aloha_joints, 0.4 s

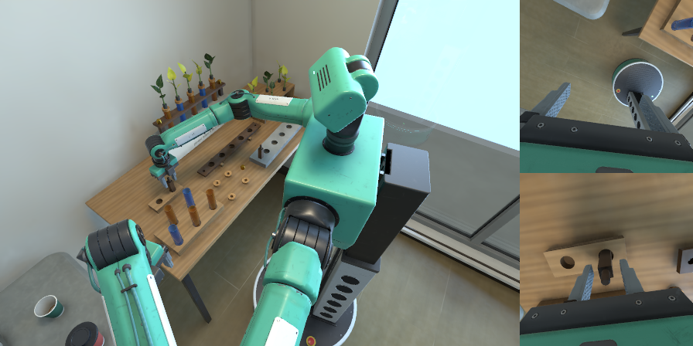R joints 79 11 -94 62 -97 79 -113, 704 -30 934, 1 0 -100, -25 -97 0, 42. L joints 5 92 20 129 108 -108 42, 365 434 1222, 0 0 -100, 0 -100 0, 110. Torso joints 728. Base. Camera 66 548 1852, 23 -62 -75, -94 -35 0
[0.093, 1.602, 0.351, 2.243, 1.882, -1.892, 0.727, 1.00, 1.387, 0.193, -1.649, 1.089, -1.691, 1.378, -1.972, 0.38, 0.728, 0.000, 0.000, 0.000]

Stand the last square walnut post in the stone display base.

[0.093, 1.601, 0.351, 2.243, 1.882, -1.892, 0.728, 1.00, 1.368, 0.182, -1.657, 1.064, -1.699, 1.361, -1.982, 0.06, 0.728, 0.000, 0.000, 0.000]
